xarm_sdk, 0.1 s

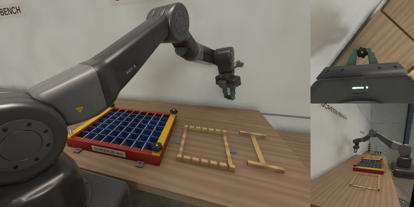R 771 -415 87, 26 -25 -93, -70 -71 0, 31. Base. Camera -61 -279 345, 88 30 -36, 31 -95 -2
arm.set_servo_cartesian([770.8, -415.1, 87.0, -179.8, -21.0, -44.7])
arm.set_gripper_position(242)
base.move(0.0, 0.0, 0.0)

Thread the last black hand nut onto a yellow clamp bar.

arm.set_servo_cartesian([741.8, -376.6, 104.7, -179.8, -20.9, -29.8])
arm.set_gripper_position(168)
